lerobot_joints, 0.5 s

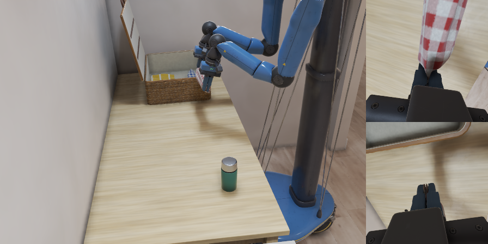R joints 7 -7 123 2 -101 84, 430 -252 223, 26 0 -97, -97 1 -26, 7. L joints -39 6 109 -10 -104 -55, 431 -24 225, 26 0 -97, -97 1 -26, 7. Torso joints 831. Base. Camera 640 1425 926, -5 -85 -52, -99 10 -6
{"right_j1.pos": 7.2, "right_j2.pos": -6.9, "right_j3.pos": 123.3, "right_j4.pos": 2.0, "right_j5.pos": -101.3, "right_j6.pos": 83.8, "right_grip.pos": 7, "left_j1.pos": -39.2, "left_j2.pos": 6.2, "left_j3.pos": 109.1, "left_j4.pos": -9.7, "left_j5.pos": -103.6, "left_j6.pos": -54.5, "left_grip.pos": 7, "t1.pos": 830.8, "forward.pos": 0.0, "left.pos": 0.0, "turn_left.pos": 0.0}

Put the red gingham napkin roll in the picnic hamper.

{"right_j1.pos": 21.0, "right_j2.pos": -2.2, "right_j3.pos": 118.6, "right_j4.pos": 5.5, "right_j5.pos": -102.0, "right_j6.pos": 71.2, "right_grip.pos": 5, "left_j1.pos": -46.3, "left_j2.pos": 15.6, "left_j3.pos": 96.7, "left_j4.pos": -10.7, "left_j5.pos": -101.4, "left_j6.pos": -47.5, "left_grip.pos": 4, "t1.pos": 830.9, "forward.pos": 0.1, "left.pos": 0.1, "turn_left.pos": 0.0}
